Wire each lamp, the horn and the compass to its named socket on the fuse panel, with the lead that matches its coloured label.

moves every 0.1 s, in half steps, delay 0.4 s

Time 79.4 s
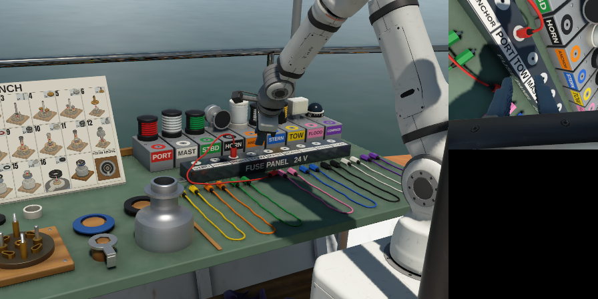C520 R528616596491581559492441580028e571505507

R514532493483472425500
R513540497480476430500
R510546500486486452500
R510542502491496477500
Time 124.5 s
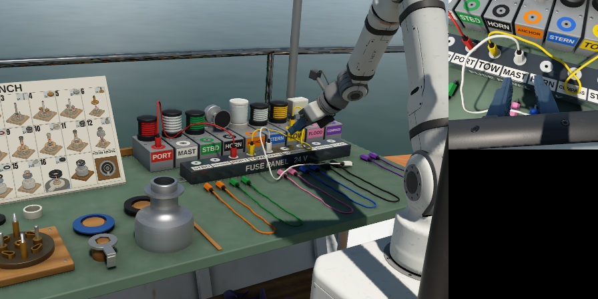C520 R556612610449569551566494575028e592507519

R551480501517488432500
R543492507508486434500
R538498512501486439500
R534508513491484439500
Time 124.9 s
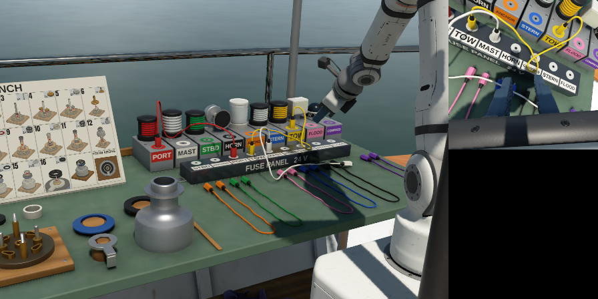C520 R570601604473571565554455571028e595497500

R533516517481482435500
R531526525472480431500
R530534531465478433500
R528544533456478439500
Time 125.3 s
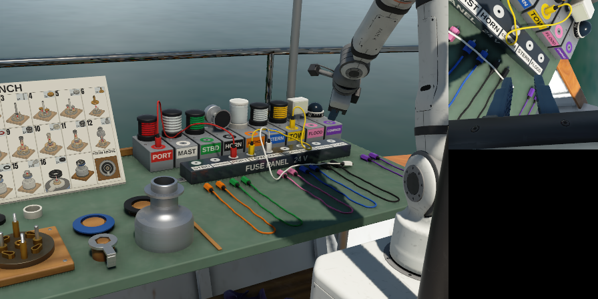C520 R580599605501575567521435573028e593496497

R528554533449478444500
R527570535447482454500
R529592535452488467500
R529592529465496482500
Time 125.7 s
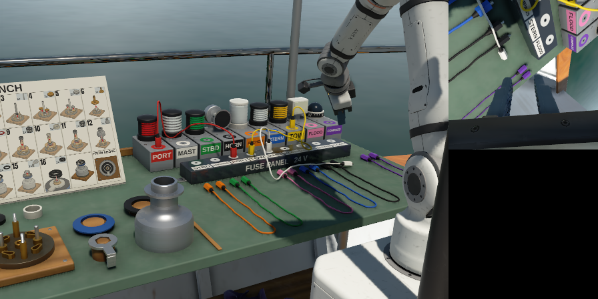C520 R586605611529581552481452586028e588501507

R522570519481500492500
R513538507493500496500
R506514501
hold
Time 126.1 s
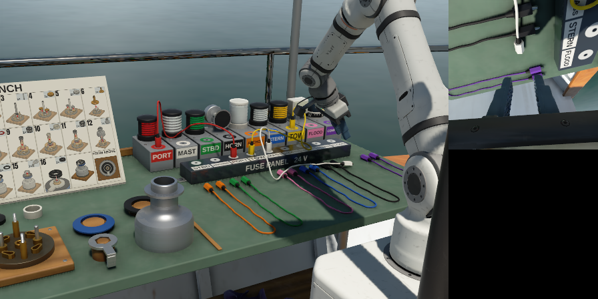C520 R592622618549584525463494593028e582515529

R500498500
hold
hold
R505516503503500497500
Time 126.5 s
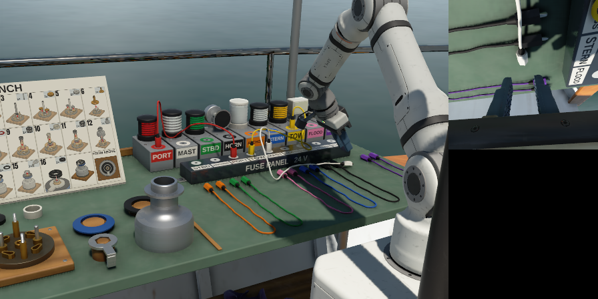C520 R594629620551584520463500593028e581523537

R511532504503500495500
R515542505502498492500
R515540505504498493500
R510538502503500495500
R506536501
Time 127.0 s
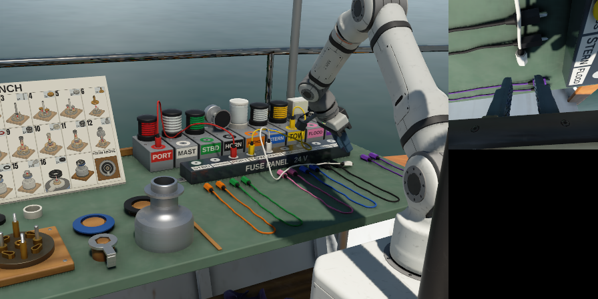C520 R595631620552583521463500593028e581524538

R502526500
R500516500
R498506500
hold
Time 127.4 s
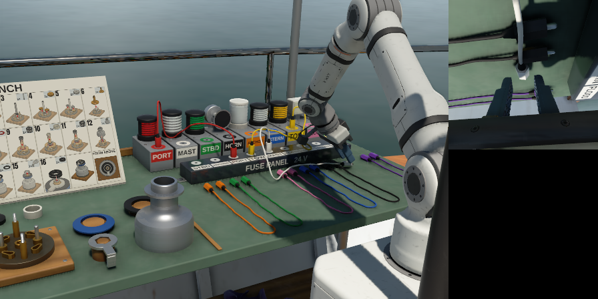C520 R598639621555580523462500593028e580529542

hold
R500500498500500500472
hold
hold
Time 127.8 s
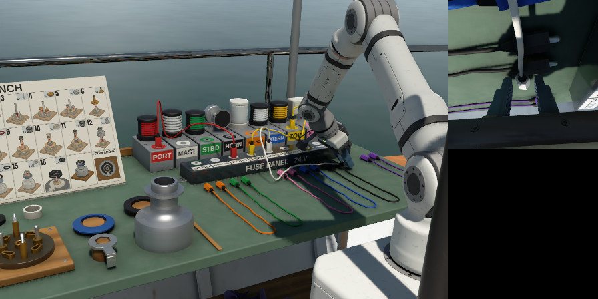C520 R598642621555580523462500593028e580531544

R500498500
hold
hold
hold
hold
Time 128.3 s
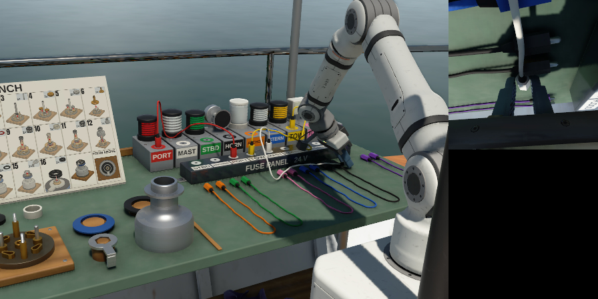C520 R598643621555580523462500593017e580531544

R503484497502500500500
R502462492504500501500
R499428485508498502500
R494402480512498503500
R483386476515496505500
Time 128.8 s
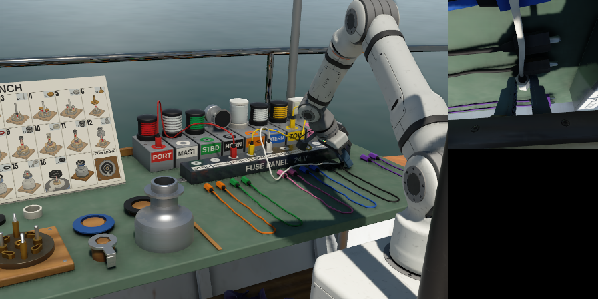C520 R598642621555580523462500593016e580531543

R469382475519496508500
R452388475528496512500
R438396476537498520500
R427410478545498530500
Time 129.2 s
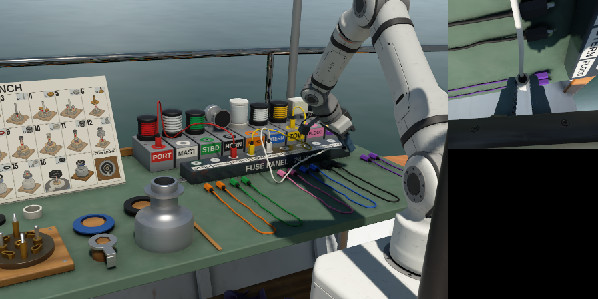C520 R597626618554579529461493592016e581521535

R418422482546500541500
R411436485543500548500
R408444488536500551500
R402454489529498553500
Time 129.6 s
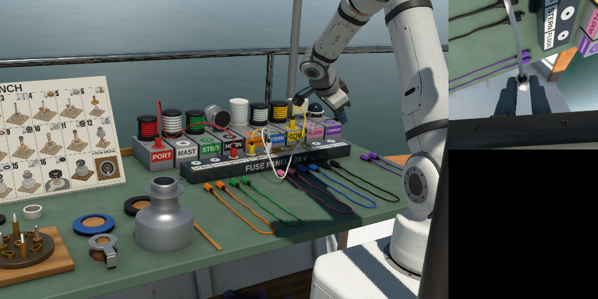C520 R586603613544576548461468586016e583506516

R398462490523496556500
R393470493514494558500
R391476495508494559500
R392484497500494557500
